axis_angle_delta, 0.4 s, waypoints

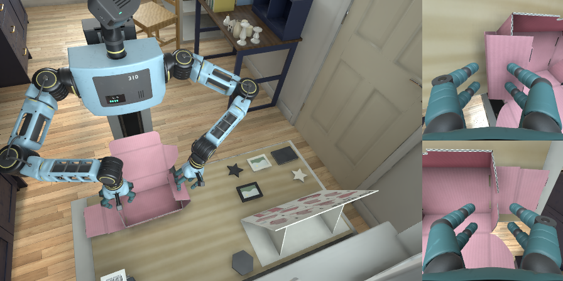R 412 -117 132, -10 -5 -99, 3 -100 5, 54, tips 19 -35 132, 19 35 131, -19 34 131, -19 -35 131. L 411 141 98, 0 -33 -94, -1 -94 33, 44, tips 19 30 131, 19 -30 131, -19 -30 131, -19 30 131. Base. Camera 934 -27 1051, -57 29 -77, 36 93 8

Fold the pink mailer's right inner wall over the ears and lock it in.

right position: 0.1 0.0 -2.4; rotation: -0.50 0.86 -0.09 0.1; gripper: 5.1; thumb: 0.0 0.1 0.0; index: 0.0 -0.1 0.0; middle: 0.0 -0.1 0.0; ring: 0.0 0.1 0.0
left position: 0.0 0.0 0.0; rotation: 0.99 -0.17 0.00 0.1; gripper: 4.4; thumb: 0.0 0.0 -0.1; index: 0.0 0.0 0.0; middle: 0.0 0.0 0.0; ring: 0.0 0.0 0.0
base: 0.0 0.0 0.0
